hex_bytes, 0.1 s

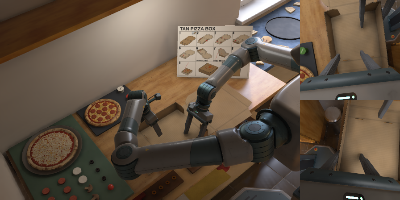R 101 1258 971, -27 92 -27, -59 6 81, 79. L -85 1195 988, 20 97 16, 58 2 -81, 83. Base. Camera 1279, -6 71 70, 100 9 0

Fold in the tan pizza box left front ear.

8008008008008008005FE7A66EE7EF8597D380561C800800800
